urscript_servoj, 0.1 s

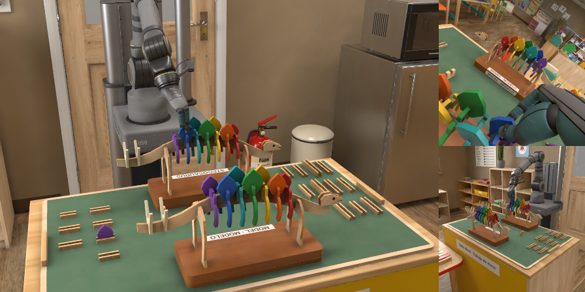R joints -2 -6 -5 128 21 27 -13, 438 30 216, -8 20 -98, 100 -3 -9, 0, tips 13 32 105, 13 48 106, 6 37 56. Torso joints 498. Base. Camera 1560 -263 653, -87 30 -39, 32 95 0
servoj([-0.0331, -0.1037, -0.0911, 2.2351, 0.3715, 0.4763, -0.2354])
rq_move(255)
set_thumb([0.013, 0.032, 0.105])
set_index([0.013, 0.048, 0.106])
set_middle([0.006, 0.037, 0.056])
set_torso([0.498])
set_base([0.000, 0.000, 0.0000])

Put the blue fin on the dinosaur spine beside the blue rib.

servoj([-0.0331, -0.1038, -0.0916, 2.2353, 0.3735, 0.4763, -0.2371])
set_thumb([0.014, 0.030, 0.105])
set_index([0.013, 0.050, 0.106])
set_middle([0.006, 0.037, 0.057])
set_base([0.000, 0.000, 0.0001])
